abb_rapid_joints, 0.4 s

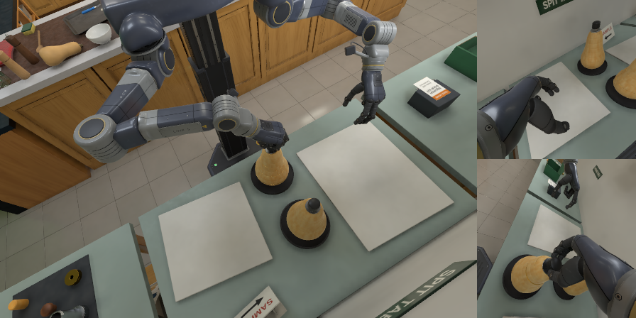R joints 36 92 -92 106 93 -51 -4, 416 -3 241, 0 -1 -100, 29 96 -1, 24, tips 15 28 124, 24 67 125, 6 67 125, -10 40 58, -21 40 52. L joints 91 70 -85 104 90 -61 5, 440 308 217, -7 -35 -93, -98 18 0, 70, tips 15 -5 124, 24 -89 125, 6 -89 125, -10 -40 66, -21 -39 60. Torso joints 634. Base. Camera 757 -199 866, -48 11 -87, 45 88 -14
T_ROB_R: MoveAbsJ [36.3,91.9,-92.4,106.3,92.9,-50.5,-3.7], vmax, fine, tool0;
T_ROB_R: g_MoveTo 24.3;
T_ROB_R: Set_thumb [15.4,27.9,124.1];
T_ROB_R: Set_index [24.0,67.3,124.8];
T_ROB_R: Set_middle [6.0,67.0,125.1];
T_ROB_R: Set_ring [-9.5,39.7,58.1];
T_ROB_R: Set_little [-21.3,40.0,52.3];
T_ROB_L: MoveAbsJ [90.8,70.2,-85.1,104.5,90.1,-61.4,4.7], vmax, fine, tool0;
T_ROB_L: g_MoveTo 69.7;
T_ROB_L: Set_thumb [14.9,-4.5,124.5];
T_ROB_L: Set_index [24.2,-89.2,125.4];
T_ROB_L: Set_middle [6.4,-89.2,125.0];
T_ROB_L: Set_ring [-9.6,-39.9,65.6];
T_ROB_L: Set_little [-21.4,-38.7,59.6];
Set_torso [634.4];
Set_base [0.0,0.0,0.0];

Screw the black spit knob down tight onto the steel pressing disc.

T_ROB_R: MoveAbsJ [31.3,95.5,-94.3,116.2,62.7,-60.3,56.4], vmax, fine, tool0;
T_ROB_R: g_MoveTo 9.8;
T_ROB_R: Set_thumb [17.4,42.9,120.1];
T_ROB_R: Set_index [22.9,60.3,122.9];
T_ROB_R: Set_middle [5.8,58.1,122.1];
T_ROB_R: Set_ring [-10.5,42.5,56.0];
T_ROB_R: Set_little [-21.5,41.6,50.6];
T_ROB_L: MoveAbsJ [90.7,70.3,-85.0,104.5,90.2,-61.5,4.8], vmax, fine, tool0;
T_ROB_L: g_MoveTo 69.6;
T_ROB_L: Set_thumb [15.0,-4.1,124.5];
T_ROB_L: Set_index [24.2,-88.6,125.4];
T_ROB_L: Set_ring [-9.6,-39.9,65.8];
T_ROB_L: Set_little [-21.3,-39.3,59.3];
Set_torso [633.5];
Set_base [-0.1,0.1,0.0];
